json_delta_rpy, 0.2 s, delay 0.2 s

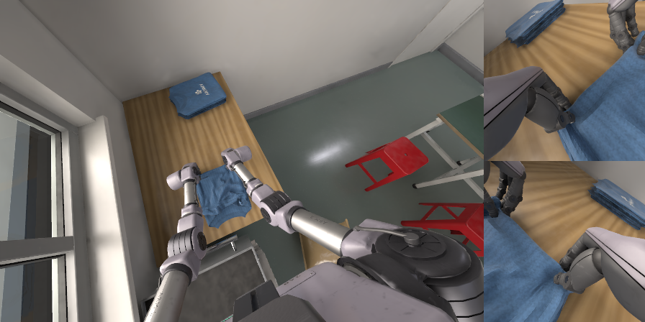R 552 -89 31, -16 15 -98, 96 27 -11, 5, tips 16 29 125, 21 49 125, 5 49 127, -11 49 122, -28 49 109. L 561 86 30, -16 -12 -98, -94 32 12, 4, tips 16 -29 124, 21 -48 125, 5 -49 126, -11 -49 122, -28 -49 109. Base. Camera 210 -24 936, 33 -16 -93, -43 -90 0

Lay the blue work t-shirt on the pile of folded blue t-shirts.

{"right": {"position": {"x": 1.7, "y": 0.3, "z": 14.9}, "rotation": {"roll": 1.9, "pitch": 0.7, "yaw": 0.6}, "grip": 0.00, "thumb": {"thumb_x": -0.2, "thumb_y": 1.0, "thumb_z": -0.5}}, "left": {"position": {"x": 1.0, "y": 0.4, "z": 13.5}, "rotation": {"roll": -1.1, "pitch": 1.5, "yaw": 0.0}, "grip": 0.00}}
